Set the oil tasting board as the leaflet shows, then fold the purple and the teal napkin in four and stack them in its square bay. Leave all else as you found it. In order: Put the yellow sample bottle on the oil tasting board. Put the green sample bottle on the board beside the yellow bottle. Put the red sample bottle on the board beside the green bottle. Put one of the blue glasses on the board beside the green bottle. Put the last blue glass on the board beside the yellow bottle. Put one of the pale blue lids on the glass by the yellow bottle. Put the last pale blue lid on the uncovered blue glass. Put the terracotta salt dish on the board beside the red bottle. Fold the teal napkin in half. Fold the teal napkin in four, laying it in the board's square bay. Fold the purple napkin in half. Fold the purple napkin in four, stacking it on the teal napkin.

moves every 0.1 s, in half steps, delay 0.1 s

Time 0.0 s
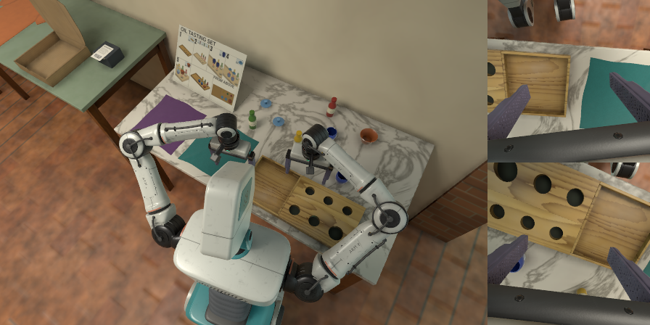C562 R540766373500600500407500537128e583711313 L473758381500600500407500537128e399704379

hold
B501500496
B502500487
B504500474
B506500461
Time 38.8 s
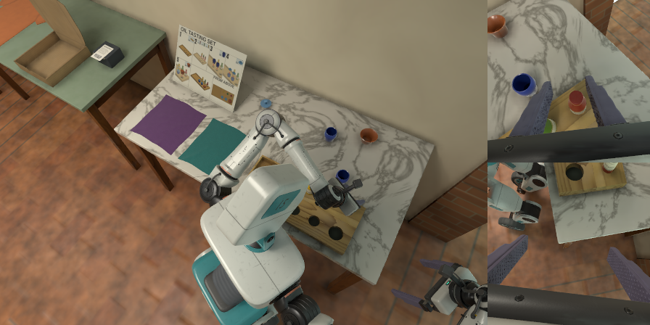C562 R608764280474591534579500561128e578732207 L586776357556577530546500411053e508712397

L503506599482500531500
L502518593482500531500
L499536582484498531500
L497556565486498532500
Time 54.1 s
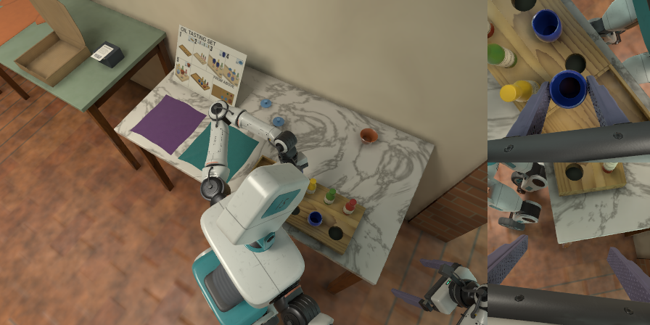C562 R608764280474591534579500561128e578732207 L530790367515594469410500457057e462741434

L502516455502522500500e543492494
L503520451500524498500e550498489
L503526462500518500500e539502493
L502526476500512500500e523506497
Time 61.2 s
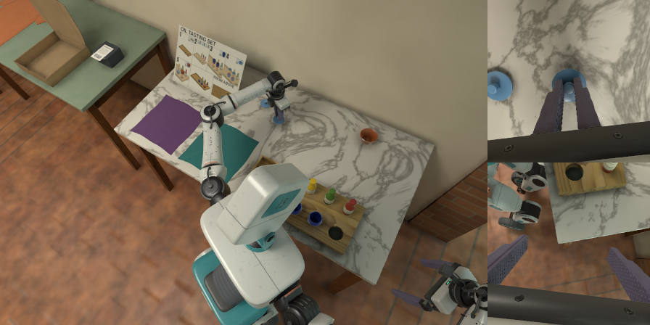C562 R608764280474591534579500561128e578732207 L524804472509599505548500412017e452746434

L506472423500524500500
L506482405500530500500
L506488399498532501500
L506490397498532501500
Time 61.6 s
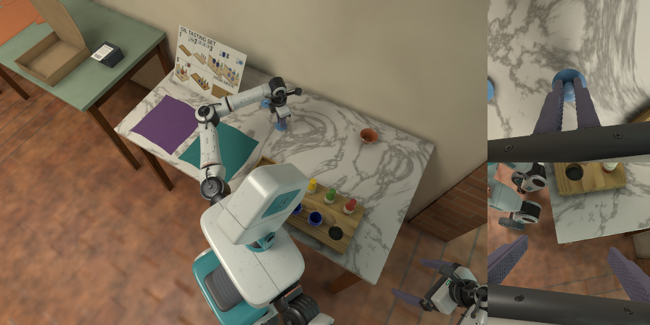C562 R608764280474591534579500561128e578732207 L525798455511599505530501405017e447745434

L506490397498532500500e490492498
L506490397498534500500e499486498
L506490397498534501500
L506490397498532501500
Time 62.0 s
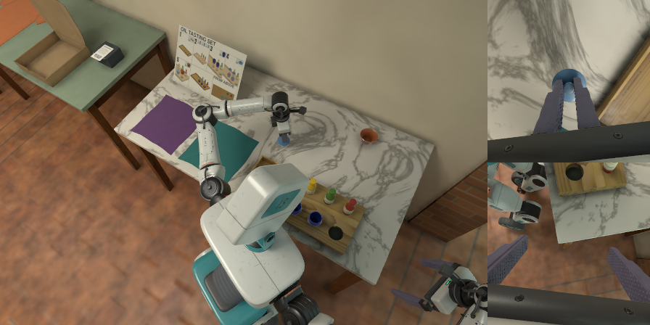C562 R608764280474591533579500561128e578732207 L527796432511599502505501400017e445744433

L506490397498532500500
L506490397498534500500
L508490397498534501500
L508490397498532501500
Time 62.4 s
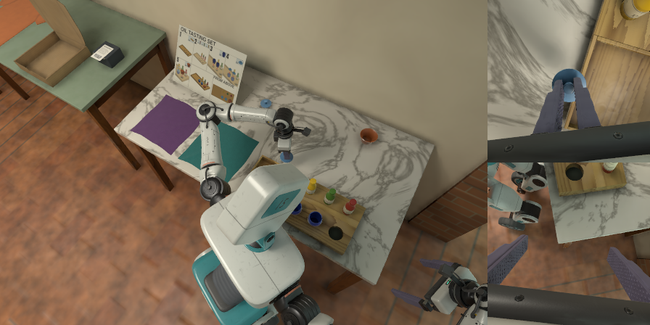C562 R608764280474591533579500561128e578732207 L528793409511599499480501402017e450742434

L506490397498532500500
L504490396500532500500e553470492
L506488399500532500500
L507488401498532501500
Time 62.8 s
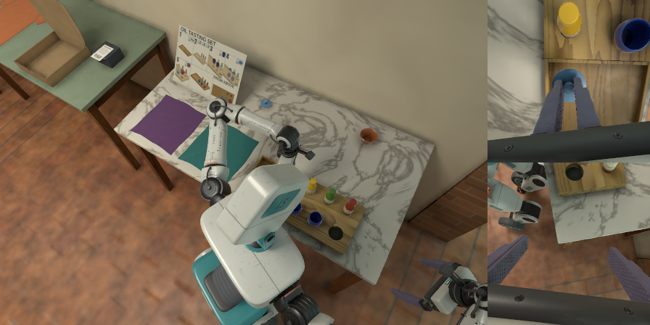C562 R608764280474591533579500561128e578732207 L529791386510599497456502410017e461737433

L505490402498532501500
L504492415498528500500
L503494437498520500500
L503496464498512500500
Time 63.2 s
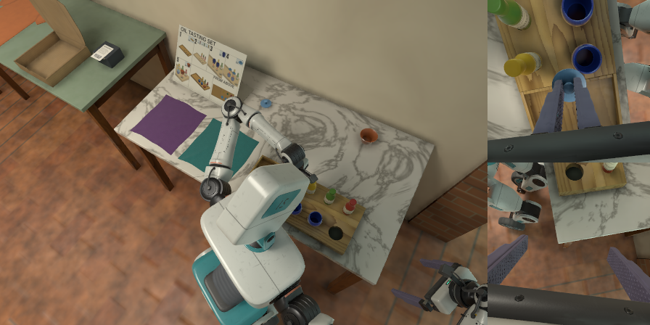C562 R608764280474591533579500561128e578732207 L530789366508600494437501422017e477731429

L501498486
hold
hold
L502500482500506500500
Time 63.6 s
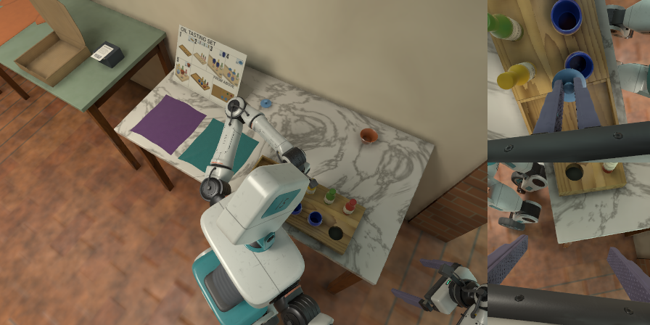C562 R608764280474591534579500561128e578732207 L530789363508599493434500425017e480730427

L504500466500510500500
L502506466500510500500
L503514472500508500500e521494489
L502520482500506500500
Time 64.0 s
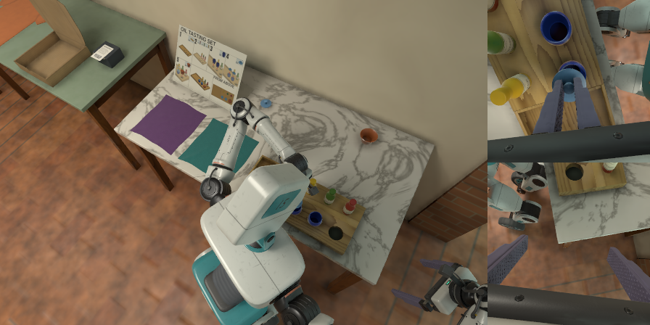C562 R608764280474591534579500561128e578732207 L531790357508599493430500429017e485729425

L500522492498504500500
L500522498
L500520500
L500512500
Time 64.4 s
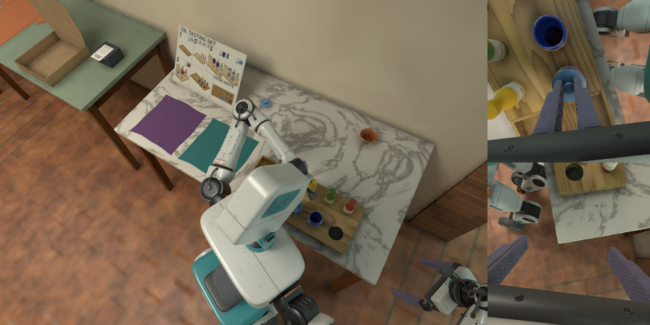C562 R608764280474591534579500561128e578732207 L531794355508599492428500431017e487730424

L500504500
hold
hold
L500502500502500500516
hold
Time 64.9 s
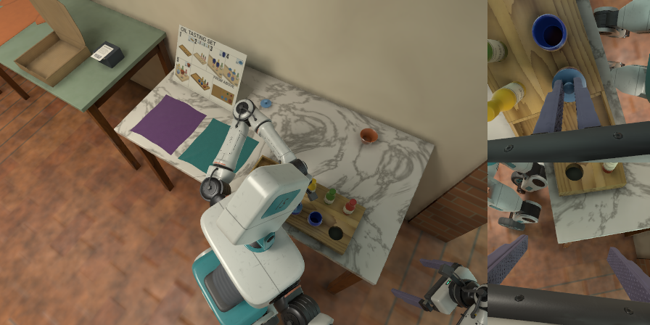C562 R608764280474591534579500561128e578732207 L531795355508599492428500431017e487731424

hold
hold
hold
hold
L499488504500498500500
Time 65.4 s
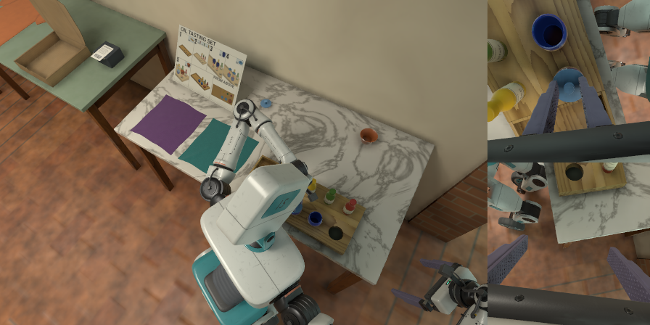C562 R608764280474591534579500561128e578732207 L531796355508599493428500431033e488731424

L498466508
L496460532500490500500
L491472570500476498500
L487490596499468496500
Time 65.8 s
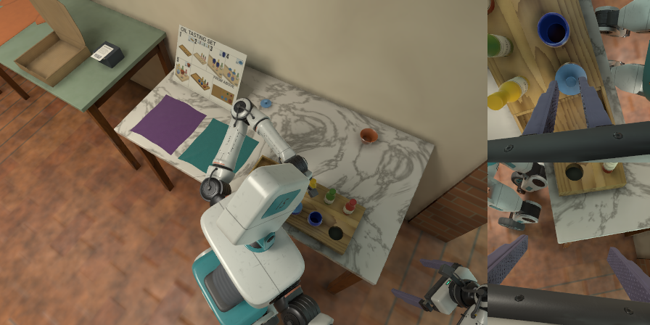C562 R608764280474591534579500561128e578732207 L531790358508599493430501428033e484729425

L485502603499464494500
L485508605501464494500e404526522
L485508605503464497500e410524515
L485508605501464496517e418526507
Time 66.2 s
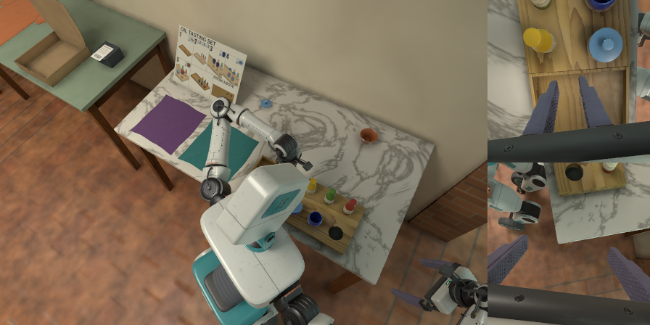C562 R608764280474591534579500561128e578732207 L528789381514599495452502412033e463735432

L485510605501464496500
L485510605503464497500
L485508605503464495500
L487508606501464494500
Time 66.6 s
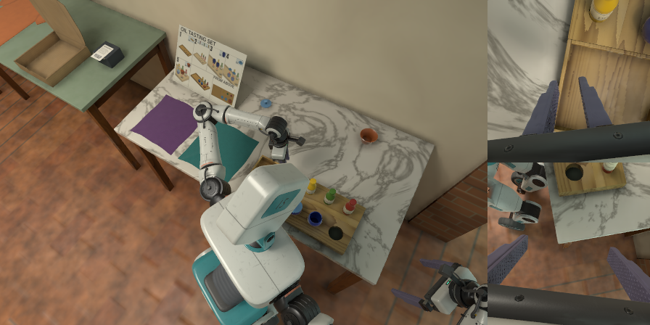C562 R608764280474591534579500561128e578732207 L524791404517599500478504402040e446742433

L485508605501464496500
L485508605503464497500
L485508605503464495500
L485508605501464494500
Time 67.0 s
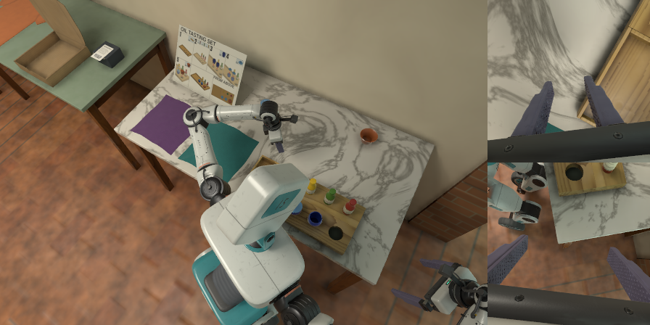C562 R608764280474591534579500561128e578732207 L521793428520598506506504400050e435746432

L485508607501464494500
L485508607503464495500
L485508605503464497500
L485506605501464496500e508496502
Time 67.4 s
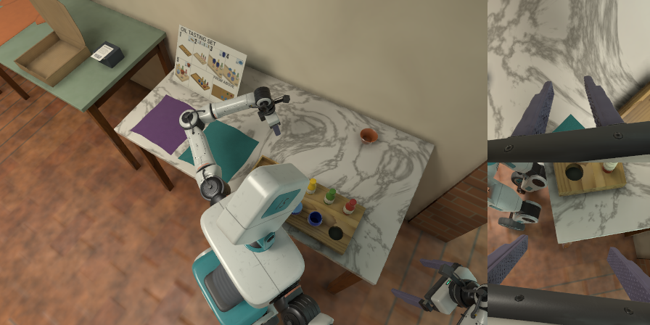C562 R608764280474591534579500561128e578732207 L517795452522597512534504406050e431749431

L485508605501464494500e510492502
L485508605503462495500
L485508605503464495500
L487506604503466495500
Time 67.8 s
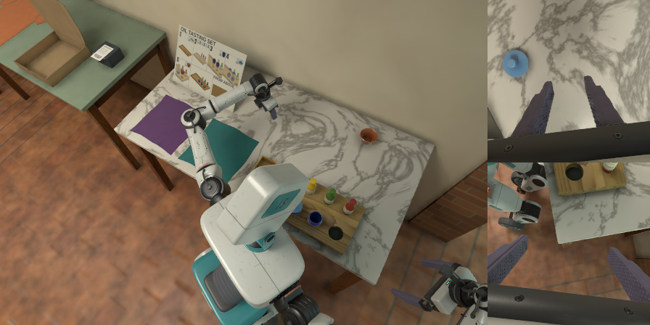C562 R608764280474591534579500561128e578732207 L513797476520596518559502420050e434748431

L485506603503464495500
L489504588501470494500
L492504566501478496500
L498502541502486499500
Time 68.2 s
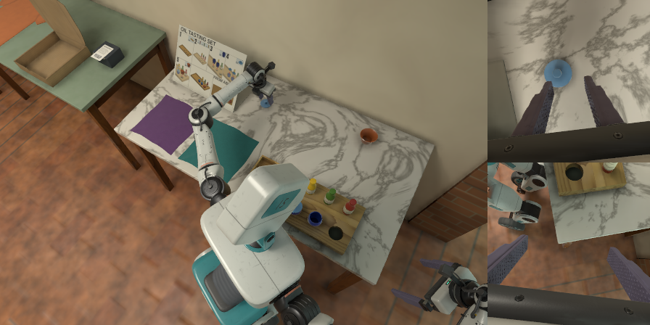C562 R608764280474591534579500561128e578732207 L510799498519596523578500437050e442747433

L503500515
hold
hold
hold
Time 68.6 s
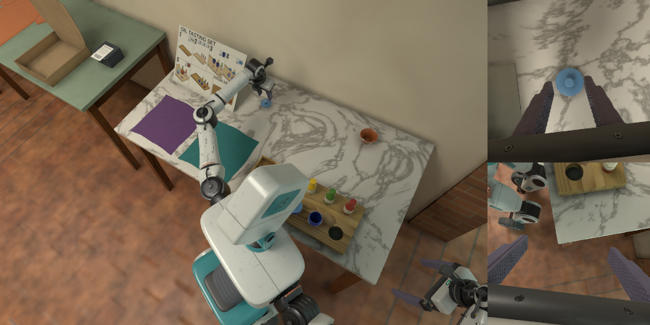C562 R608764280474591534579500561128e578732207 L509799503518595525582500442050e445747434

L500514502500500500493
L501530502
L503542505
L505542505
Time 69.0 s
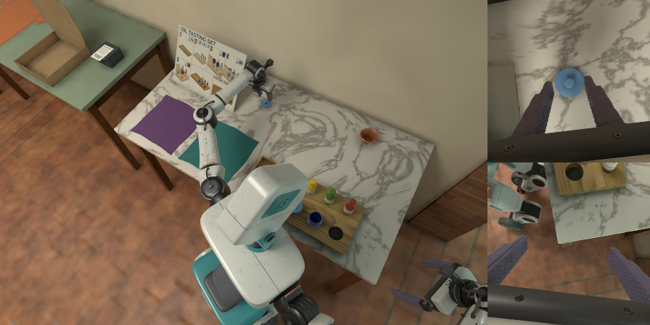C562 R608764280474591534579500561128e578732207 L509803503518595525582500442047e445748434

L505536505500500498493
L503530505
L501516502502500500495
hold
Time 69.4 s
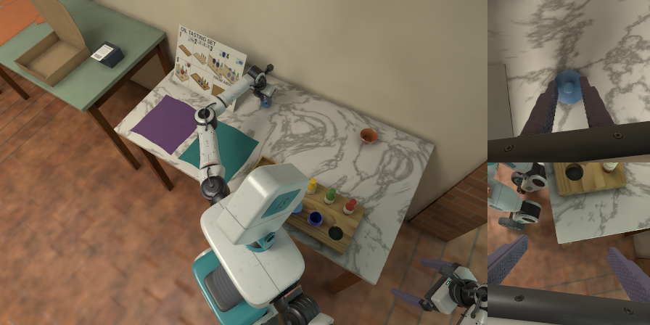C562 R608764280474591534579500561128e578732207 L510811504518595525582499442036e445750434

hold
L500500502500500500493
hold
L500500500498500500493
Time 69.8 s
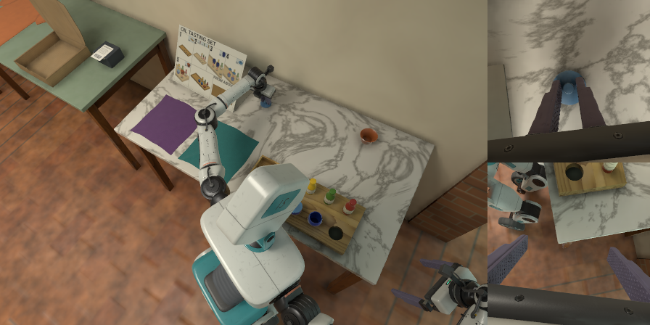C562 R608764280474591534579500561128e578732207 L510811505518595526582501442024e445751434

hold
L500500498500500500493
hold
L500496500500500500493
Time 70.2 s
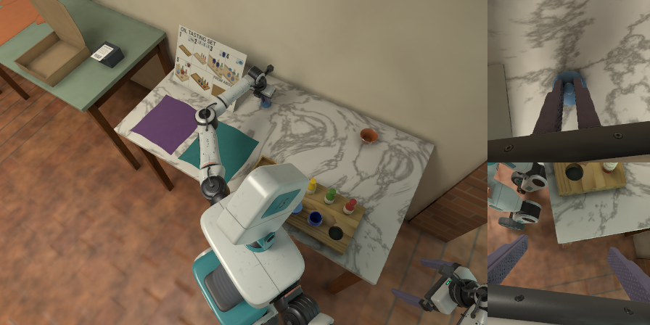C562 R608764280474591534579500561128e578732207 L510811504518595525582500442017e446751434

L500476500
L502456499
L502444492500504500500
L504438482500508500500
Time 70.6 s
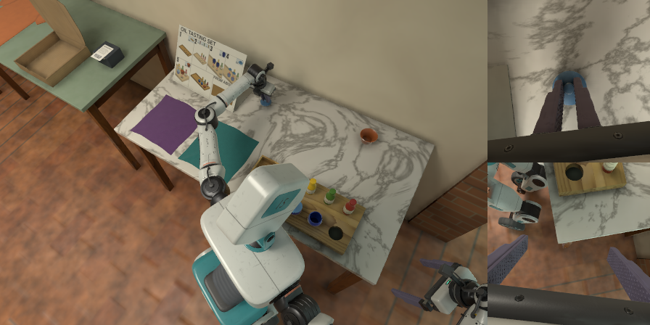C562 R608764280474591534579500561128e578732207 L510806504518595525582500442017e446749434

L509430463500516500500e488476497
L515424444500524500500
L518420434500528500500
L519422430500530502500
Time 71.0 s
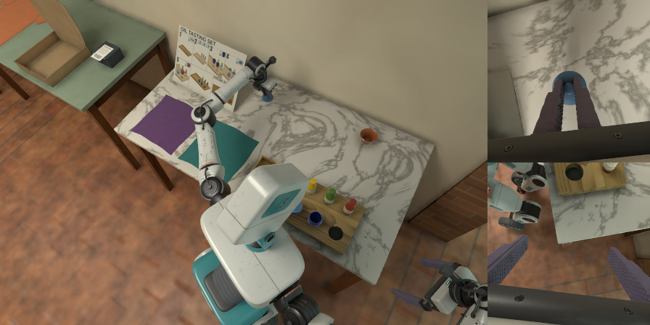C562 R608764280474591534579500561128e578731207 L513791496521595523574500433017e443745433

L520424427498532501500
L521430421498532500500
L522438415498532500500
L523446411500532502500
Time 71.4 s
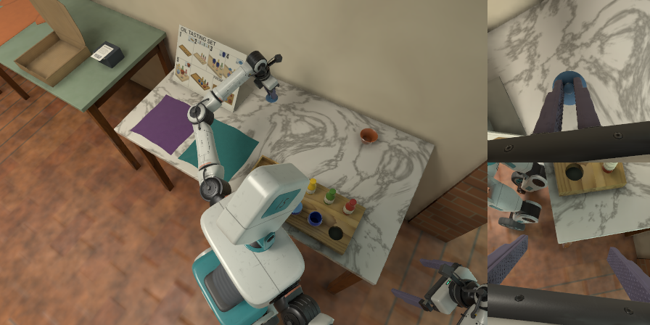C562 R608764280474591533579500561128e578732207 L517774480526595518556500417017e441741432

L527458404500534502500
L529470398498534500500e502488499
L527480397498532500500e500490498
L525490395498532500500e502490499
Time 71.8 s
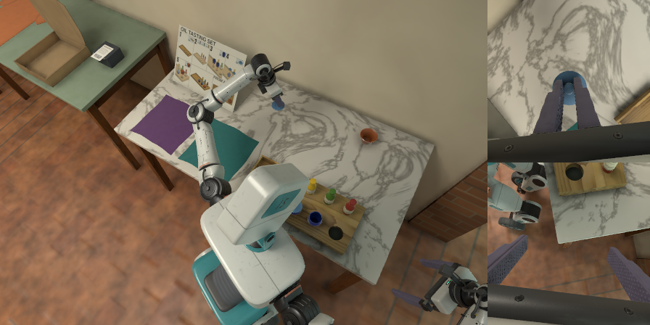C562 R608764280474591533579500561128e578732207 L522764459529595511533501406017e442739432

L528496394498532500500
L528500394498532500500
L528502394498530501500
L528502394498530501500
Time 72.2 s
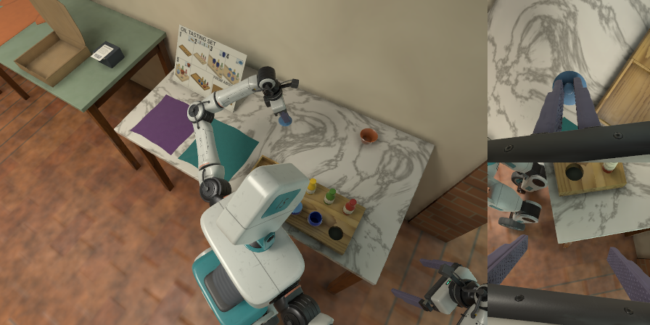C562 R608764280474591533579500561128e578731207 L528762435531595504509501400017e443737432

L528500394498532500500
L527500395498532500500e529482499
L527500395498530500500e536478496
L526500393498530500500e544478496
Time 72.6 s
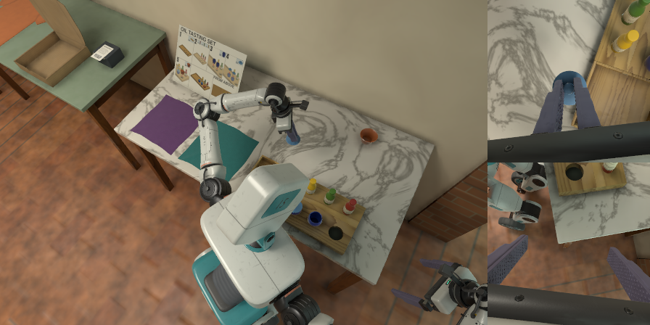C562 R608764280474591533579500561128e578732207 L534763412530595496485501401017e450734432

L526502393498530500500e550480496
L525506395498532500500e555482493
L525514397498532500500e558484489
L524522399498532500500e561486488
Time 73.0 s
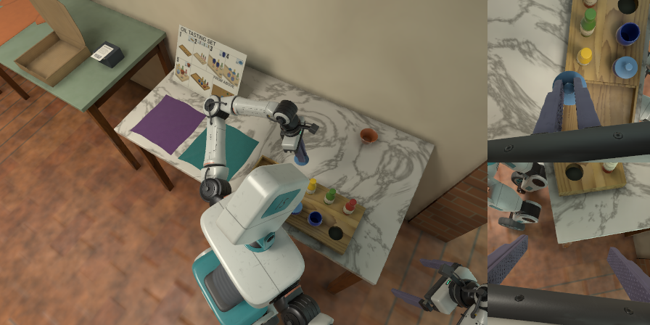C562 R608764280474591533579500561128e578732207 L540763388529595489462501407017e461729431

L524532401498532500500e563492486
L523542405498532500500
L521552412500530500500
L519554420500528500500
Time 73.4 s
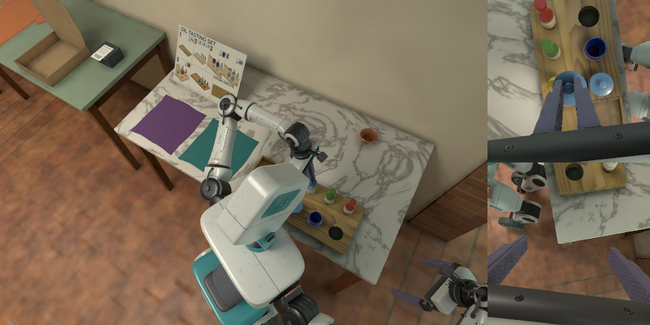C562 R608764280474591533579500561128e578732207 L545771366524595482441500419017e476727427

L513544437498522500500
L508532459499516498500
L505516481
L503504495500502500500
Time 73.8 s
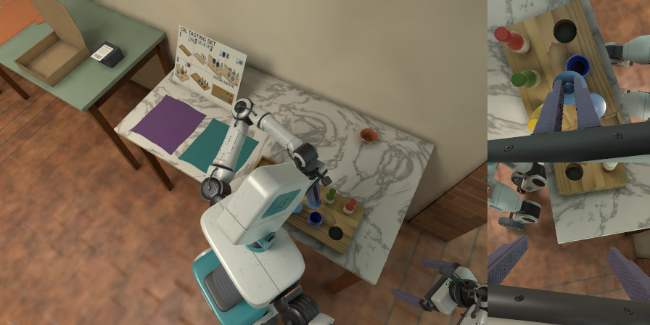C562 R608764280474591533579500561128e578732207 L548780352521595478428500431017e487729424

hold
hold
hold
hold
L504512482500506500500
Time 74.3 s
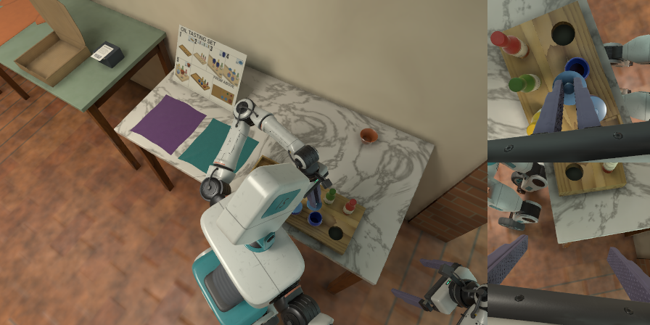C562 R608764280474591534579500561128e578732207 L548781351521595478427500432017e488730424

L506528465500512500500
L507536463500514500500
L507538469498512500500
L505534479498508500500
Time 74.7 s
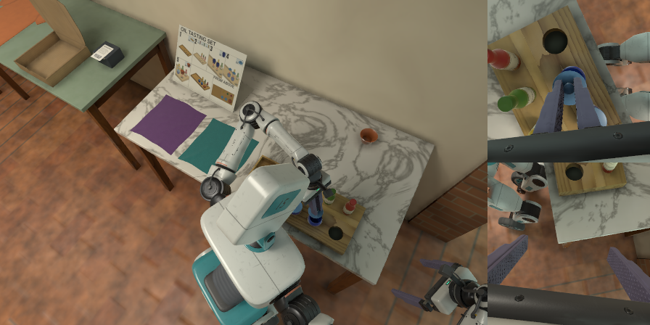C562 R608764280474591534579500561128e578732207 L550787344519595476421500438017e493731421

L502530490e506508499
L501528496
L500524500
L498516500500502500500
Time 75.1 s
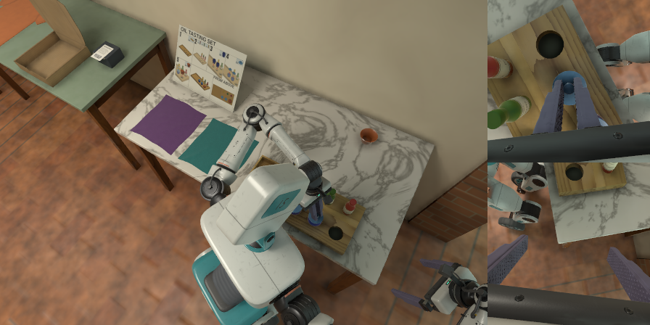C562 R608764280474591534579500561128e578732207 L550794342518595475420500440017e496734421

hold
L500502500500500500500
hold
L500502500500500500516
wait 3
